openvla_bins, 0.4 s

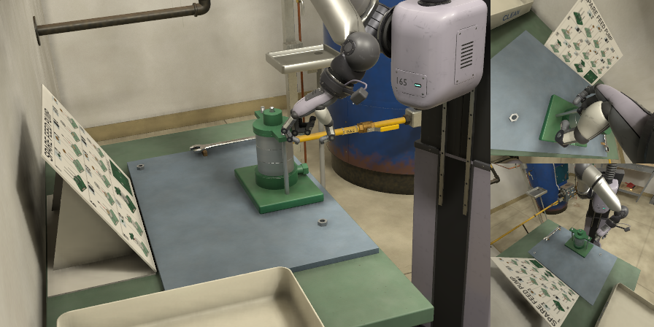R 123 -36 1264, 9 89 44, -99 1 17, 23, tips 13 15 91, 13 64 91, 5 37 62, -8 33 55. Base. Camera 658, -8 -91 -41

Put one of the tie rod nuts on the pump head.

141 190 140 125 150 141 63 128 125 129 127 132 130 128 127 128 128 128 128 128 128 128
